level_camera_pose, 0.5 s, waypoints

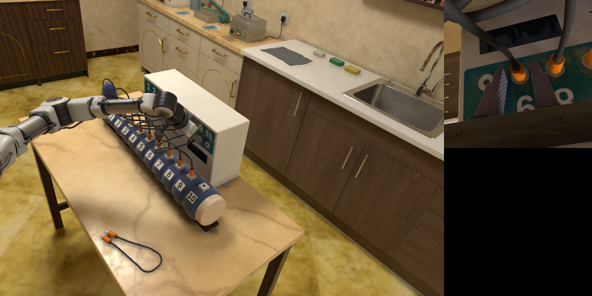R -10 676 955, 45 80 41, -66 -1 75, 30. Base. Camera 1687, 8 59 80, 99 -13 0
R498669489545580541434499575030 B500500500

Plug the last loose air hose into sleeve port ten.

R491645483511599511435498576030
